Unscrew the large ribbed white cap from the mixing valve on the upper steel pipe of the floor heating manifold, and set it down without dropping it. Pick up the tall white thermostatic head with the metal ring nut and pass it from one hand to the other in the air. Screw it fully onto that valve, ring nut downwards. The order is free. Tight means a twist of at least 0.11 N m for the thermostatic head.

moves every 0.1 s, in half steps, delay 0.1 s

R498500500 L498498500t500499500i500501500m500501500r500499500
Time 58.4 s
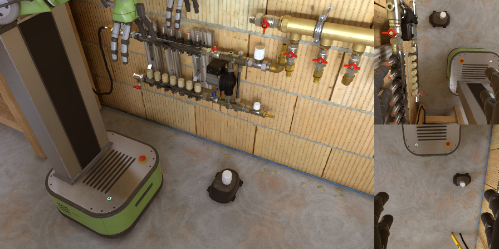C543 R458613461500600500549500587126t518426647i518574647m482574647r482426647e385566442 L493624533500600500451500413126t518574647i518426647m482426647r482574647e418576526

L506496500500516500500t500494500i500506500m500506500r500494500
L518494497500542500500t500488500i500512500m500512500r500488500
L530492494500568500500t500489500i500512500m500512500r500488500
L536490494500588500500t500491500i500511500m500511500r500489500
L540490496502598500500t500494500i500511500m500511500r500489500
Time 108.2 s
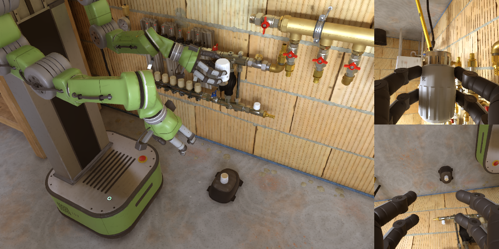C543 R485655400523592530421500561053t519466646i518534647m482534646r482466646e407610422 L525648477590540485516500599039t519529646i518474646m482473646r482529646e415638539

R453550478 L551504590502464500500
R471530485 L551504588500466500500
R486512495 L551504590500466500500
L553504589500466500500
L557504587500464500500
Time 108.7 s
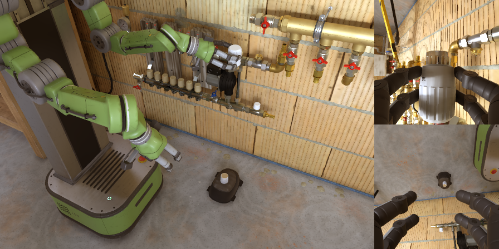C543 R476665395523593530421500561053t519466646i518534647m482534646r482466646e401614423 L539650501590541514485500599039t519529646i518474646m482473646r482529646e417639533

L562504583500462500500
L568504579500462500500
L574506572500462502500i501536484m501536484r501463484
L575506566500462502500
L569504557500466502500
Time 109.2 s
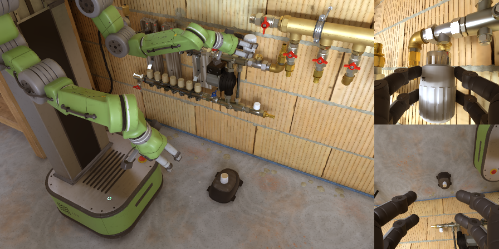C543 R476665395523593530421500561053t519466646i518534647m482534646r482466646e401614423 L556652523580542543453500588039t519529646i518474646m482473646r482529646e433640524

L556502547498472502500
L533500528498482502500
L513496511500492500500
hold
hold
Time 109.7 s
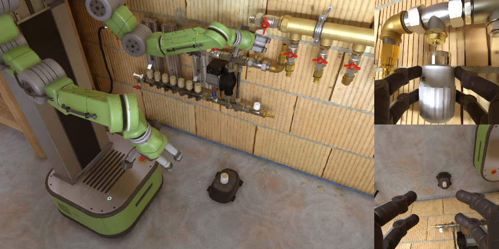C543 R476665396523593530421500561053t519466646i518534647m482534646r482466646e401614424 L566653532571543556438500579039t519529646i518474646m482473646r482529646e449638520

hold
hold
L500508498500500498500
L500518494500500496500
L498520496502500496500
L498516498
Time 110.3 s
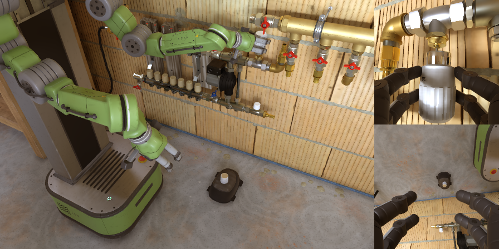C543 R476665396523593530421500561053t519466646i518534647m482534646r482466646e401614423 L567655531572542556438501579039t519529646i518474646m482473646r482529646e449638519

L498512500500500498500
L498508500
L498508500
L498508500
hold
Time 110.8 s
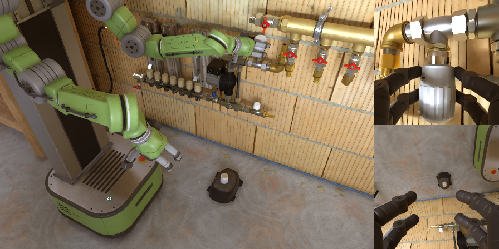C543 R476665396523593530421500561053t519466646i518534647m482534646r482466646e401614423 L567658531572540556438502579039t519529646i518474646m482473646r482529646e448638520

hold
hold
L494500500500510500500
L494500502500522500500
L494502502500530498500
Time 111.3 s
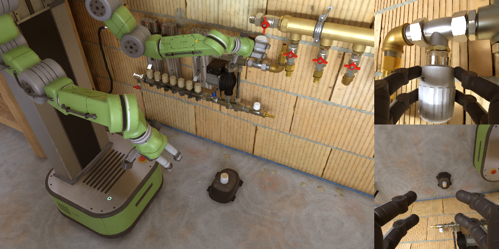C543 R476665396523593530421500561053t519466646i518534647m482534646r482466646e401614423 L567659531575541553442501582039t519528645i518474646m482472646r482528646e447639520

L492502504500534498500
L492500504500538500500
L492502504500540500500
Re502498500 L492502504500538498500e465508514
L492502504500538498500e472506509
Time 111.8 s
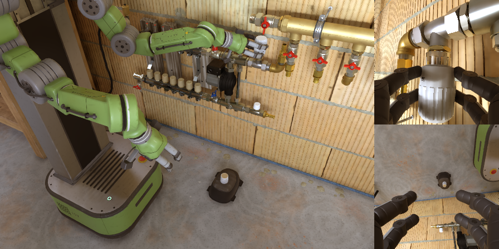C543 R476665396523593530421500561053t519466646i518534647m482534646r482466646e401614423 L567659531588541526472501596038t519528645i518474646m482472646r482528646e437640525

L492502504500538500500e480500507
L492502504500538500500e488498507
L492502504500538498500e496500506
L494502504500538498500e504502506
L494500504500538500500
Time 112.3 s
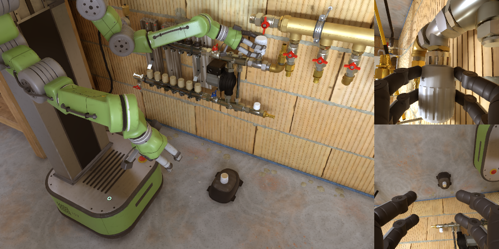C543 R476665396523593530421500561053t519466646i518534647m482534646r482466646e401614423 L567659531591541494506501600038t519528645i518473646m482472646r482528646e433640527

L494500504500538500500
L494500504500536498500
L494500504500532498500
L494500502500520498500
hold
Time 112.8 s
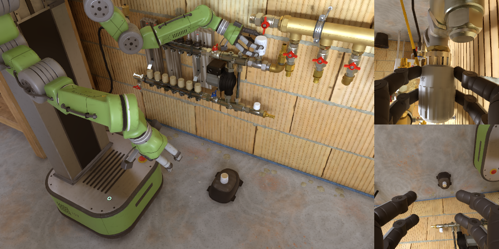C543 R476665396523593530421500561053t519466646i518534647m482534646r482466646e401614423 L567659532585541467536501593038t519528645i518473646m482472646r482528646e439640530

Lt500474491i500537483
hold
Lt500480494i500529489m500529489r500471490
Lt500493499i500510498m500510498r500489498
L492498500t500501500i500499500m500499500r500501500
Lt500501500i500499500m500499500
Lt500501500i500499500m500498500r500501500
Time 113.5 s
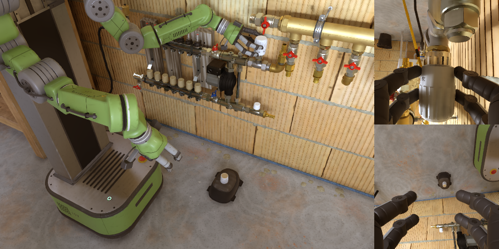C543 R476665396523593530421500561053t519466646i518534647m482534646r482466646e401614423 L566659532585541466537501593042t519530646i518472647m482471647r482531647e440640530

Lt500501500i500498500m500498500r500501500
Lt500505500i500493500m500494500r500504500
Lt500507500i500492500m500494500r500505500
Lt499505501m500495500r500505500
Lm500497500r500503500
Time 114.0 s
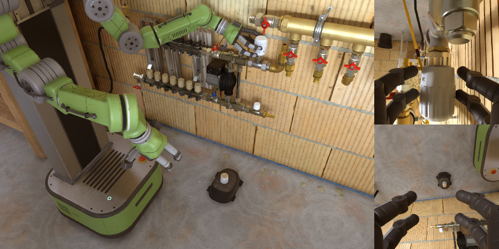C543 R476664396523593530421500561053t519466646i518534647m482534646r482466646e401614423 L566659532585540466537501593055t519536646i518465647m482465647r482536647e439640530

Lr500501500
hold
L500496500500500502500
L500496500505502512500
L502498500511504523500
L504500500518506535500
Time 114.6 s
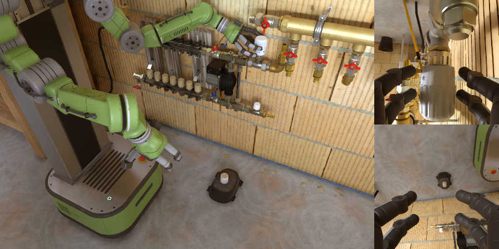C543 R476665396523593530421500561053t519466646i518534647m482534646r482466646e401614423 L566659532582546466538501593057t518537647i518464646m482463647r482537647e441640531

L506500500520506541500
L504500500522504545500
L504502502522504545500
L504502502522506545500
L504506500522506545500
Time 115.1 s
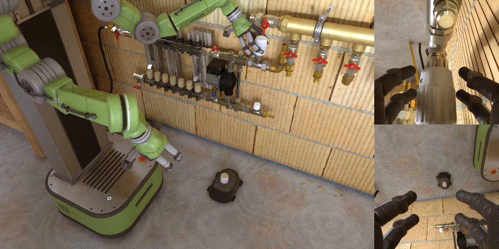C543 R476665396523593530421500561053t519466646i518534647m482534646r482466646e401614423 L567661532556579474542499591057t518537647i518464646m482463647r482537647e456632533

L504506498522506545500
L504508498522506545500
L504510498524506545500
L502512498524506543500
L502510498520506537500
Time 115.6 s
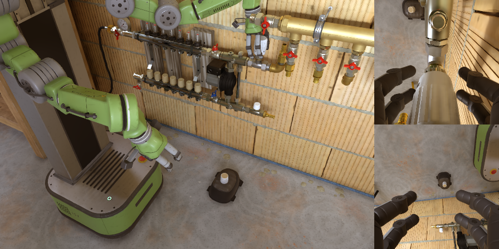C543 R476665396523593530421500561053t519466646i518534647m482534646r482466646e401614424 L567664532518598491547499588057t518537647i518464646m482463647r482537647e478618532

L500506498516506529500
L498502498509502518500
L496498500504500506500
L496498500
hold
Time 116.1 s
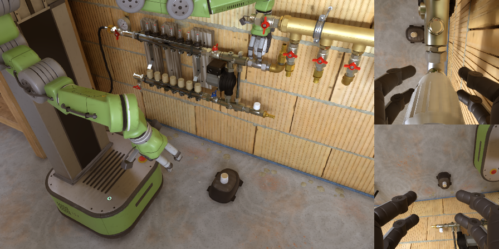C543 R476665396523593530421500561053t519466646i518534647m482534646r482466646e401614424 L567666532500600500550500587057t518537647i518464646m482463647r482537647e490608529

hold
hold
L498498500500458498500t500495500i500504500m500505500r500495500
L498498500500416498500e500496500
L498498500500398500500t500498500i500502500m500502500r500498500
L498496500498396500500t500493498i500511498m500510498r500490498
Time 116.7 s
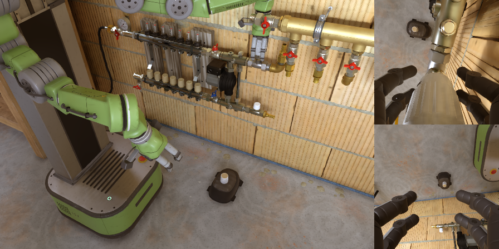C543 R476665396523593530421500561053t519466646i518534647m482534646r482466646e401614424 L567666532500600500522499598052t518534647i518466647m482466647r482534647e490608529

L498496498498396500500t500499500i500501500m500501500r500498500
L498498500500396500500
L498498500500396500500r500503501e500492498
L498498500500398500500
L498498500500398500500
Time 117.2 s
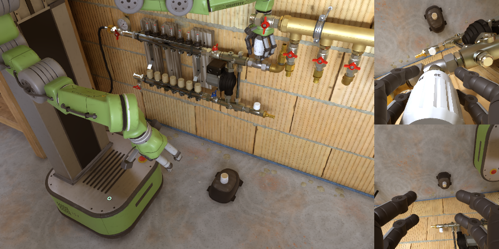C543 R476665396523593530421500561053t519466646i518534647m482534646r482466646e401614424 L567666532500600500432500574047t518532647i518468646m482469647r482531647e490605529

L498496500500396498500
L496498500500396500500
L496498498500396500500
L498498498500396500500e502490500
L498498500500396498500
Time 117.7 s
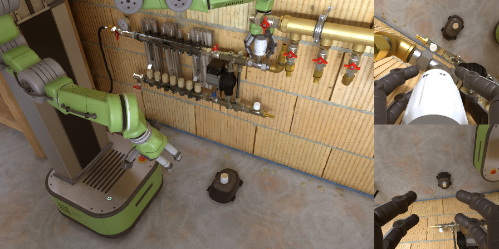C543 R476664396523593530421500561053t519466646i518534647m482534646r482466646e401614424 L567666532500600500401500487048t518532647i518468646m482468647r482532647e490601529

L498498500500398498500
L498498500500398500500
L498498500500396500500
L498496500500396500500
L496498500500396500500
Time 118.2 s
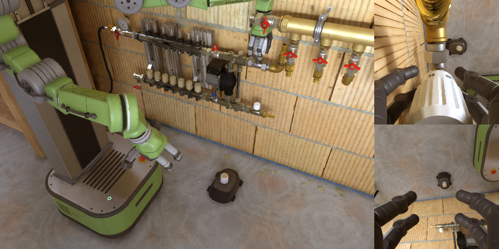C543 R476664396523593530421500561053t519466646i518534647m482534646r482466646e401614424 L567666532500600500453500412048t518532647i518468646m482468647r482532647e490597529

L498498500500396498500
L498496500500396498500
L498496498500404500500
L498498498500440500500
L498498500500478500500
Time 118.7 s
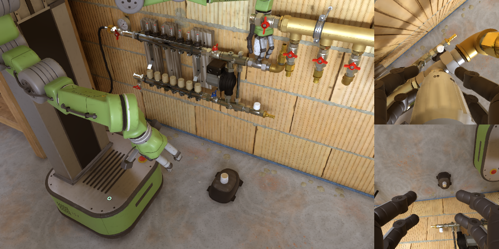C543 R476664396523593530421500561053t519466646i518534647m482534646r482466646e401614424 L567666532500600500544500410048t518532647i518468646m482468647r482532647e491591529

hold
hold
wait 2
L496498498
Le492548498
hold
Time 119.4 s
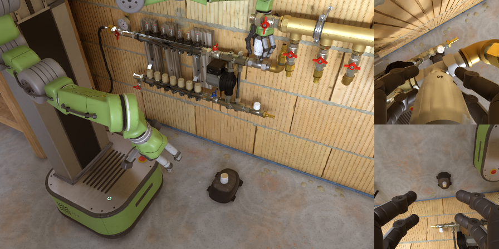C543 R476665396523593530421500561053t519466646i518534647m482534646r482466646e401614424 L567666532500600500552500415048t518532647i518468646m482468647r482532647e491591529

hold
Lt500494500i500505500m500506500r500494500
L496498500t500488500i500511500m500511500r500489500
Lt500487500i500512500m500512500r500488500
Lt500488500i500512500m500512500r500488500
Lt500498499i500501499m500501499r500498499
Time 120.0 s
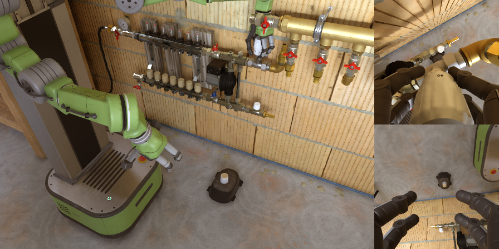C543 R476665396523593530421500561053t519466646i518534647m482534646r482466646e401614424 L567666532500600500552500415027t518522647i518478647m482479647r482521647e490591529

Lt500494497i500506497m500506497r500493497
Lt500489494i500513494m500513494r500486493
Lt500484493i500518492m500519492r500481491
L496494502500524500500t500486494i500515494m500514494r500483493
L496494502500566498500t500485494i500515494m500515494r500483493
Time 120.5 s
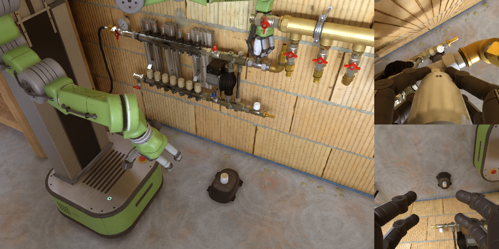C543 R476665396523593530421500561053t519466646i518534647m482534646r482466646e401614424 L567666532500600500550500414016t519518645i518485643m482487644r482515644e490591529

L496494502500596498500t500485495r500483494
L496494502500606500500
L496494502500608500500i500516494
L496494502500610498500
L496494502500610498500
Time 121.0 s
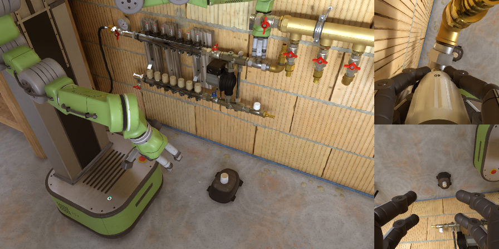C543 R476665396523593530421500561053t519466646i518534647m482534646r482466646e401614424 L567666532500600500466500406015t519516646i518485644m482487644r482514644e490594529

L496494502500610500500
L496494502500608500500
L496494502500608500500i500518492m500516493r500486494
L496494502500610500500
L496494502500610500500
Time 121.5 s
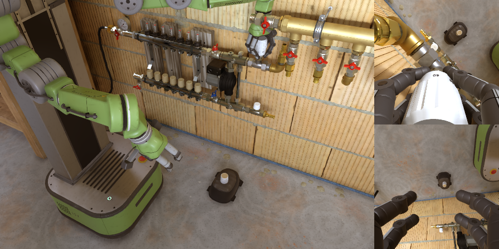C543 R476665396523593530421500561053t519466646i518534647m482534646r482466646e401614424 L567666532500600500403500478015t520515645i518484644m482486644r482513644e490599529

L496494502500608500500
L496494502500608500500
L496494502500610500500
L496494502500610500500t498489495i501520491m501517492
L494494502502608500500i501520491m501517492r501487495
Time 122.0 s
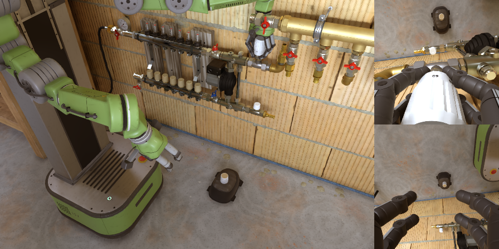C543 R476665396523593530421500561053t519466646i518534647m482534646r482466646e401614424 L567666532500600500428500570015t519515645i518484644m482486644r482513644e490602529

L494494502502608500500
L494494502502610500500
L494494502500610500500
L494494502500610500500
L494494502502608500500i501519492m501517492r501487494
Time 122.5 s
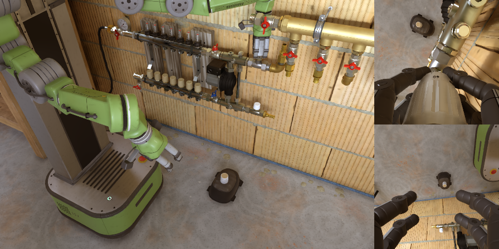C543 R477665396523593530421500561053t519466646i518534647m482534646r482466646e400614424 L567666532500600499519501598014t518515645i518484644m482486645r482513645e490605529

L494494502502610500500
L494494502502610500500
L494494504500608498500i501518492m501518492r501486494
L494494504500608498500
L494494504502610500500i501517492m501517492r501486494
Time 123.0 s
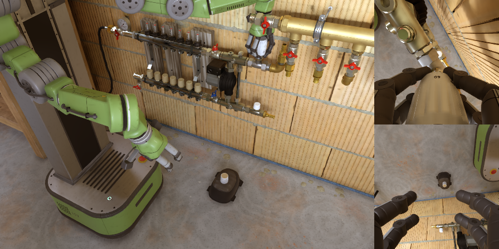C543 R476665396523593530421500561053t519466646i518534647m482534646r482466646e400614424 L567666532500600499593500538014t518516645i518485644m482486644r482514645e490608529

L496494504502610500500
L496494504500586498500i501517493m501516493r501485494
L496494504500544498500
Li501517493m501513494r501485494
L498492506i501517492m501511494r501484493
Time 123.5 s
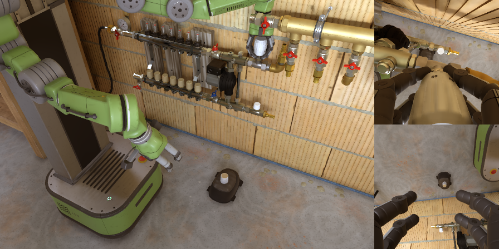C543 R476665396523593530421500561053t519466646i518534647m482534646r482466646e400614424 L567667531500600499596500473014t521516645i518485644m482490644r482515645e490610529

Li501518492m501511494r502484493
L498492506504506498500t499494498i501509497m501506497r501492497
L498492506504504498500t501500500i500501500m500501500r500500501
L498492506504502498500t500501500i500499500m500499500r500501500
L498494506502500498500t499502500i500499500m500498500r500501500
L498494506502496498500t499502500i500498500m500497500r500501499
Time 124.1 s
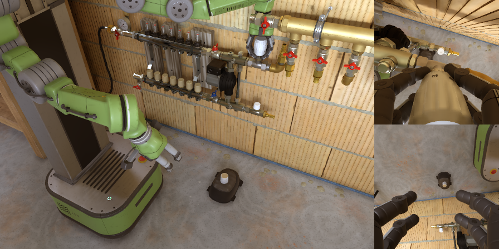C543 R476665395523593530421500561053t519466646i518534647m482534646r482466646e401614424 L567666531500600500597500474017t523517646i518484644m482490644r482517646e490610529

L498494506502492500500t499503500i500497500m500496500r500502500
L500494506502474500500t498510500i500489501m500484501r500510500
L500494504500444498500t498517500i500483502m500475502r500519500
L498496502500422498500t497520500i500479502m500468500r500526499
L496498500500416500500m500480501r500518500
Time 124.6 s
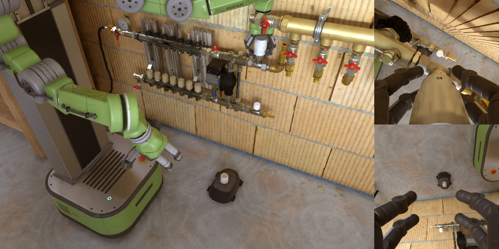C543 R476664396523593530420500561053t519466646i518534647m482534646r482466646e401614424 L567666532501600500600499504044t520531646i518471646m482471646r482530646e490610529

L498498498500416500500t499506501m500492501r500508501
L500496498500416500500m500501501r500500501
L498496500500416500500
L498496500500416500500
L486496505500434500500
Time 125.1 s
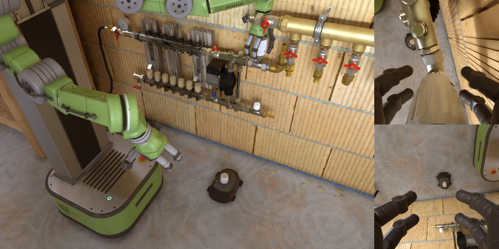C543 R476665396523593530421500561053t519466646i518534647m482534646r482466646e401614424 L567666532500600500568500574065t519541647i518459646m482458647r482541647e490607529

L469490516500468500500
L449484527498492498500
L432478536498500496500
L422472534496502492500
L421466526489500485500
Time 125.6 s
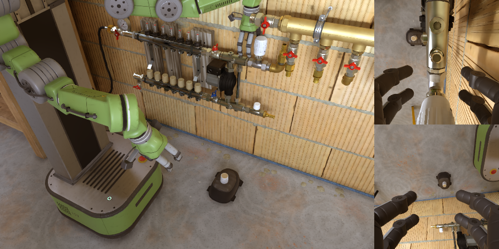C543 R476665396523593530421500561053t519466646i518534647m482534646r482466646e401614424 L555662538503600499549499587065t519541647i518459646m482459647r482541647e480610531

L427464516485500479500
Re502498498 L432464507485502475500e408536505
L442468503487502477500
L452474502489502481500
L468482502491502488500
